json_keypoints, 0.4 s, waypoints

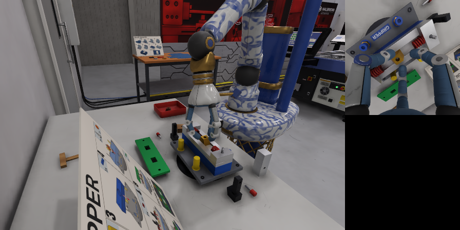R 516 134 108, 9 26 -96, 97 18 14, 33, tips 0 -24 146, 22 12 146, -21 13 146. Base. Camera 899 411 394, -60 -67 -44, -75 66 2
{"arm": {"points": [505.5, 102.5, 223.5, 490.0, 129.4, 104.5, 541.9, 138.8, 111.9], "thumb": [0.0, -24.4, 146.1], "index": [21.6, 12.2, 146.3], "middle": [-21.3, 12.6, 146.3]}, "base": [0.0, 0.0, 0.000]}

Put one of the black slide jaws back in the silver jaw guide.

{"arm": {"points": [517.6, 140.8, 253.7, 501.3, 160.9, 134.0, 549.2, 170.6, 139.1], "thumb": [0.0, -22.9, 146.1], "index": [19.1, 11.2, 145.8], "middle": [-18.9, 11.1, 145.8]}, "base": [0.1, 0.0, 0.000]}
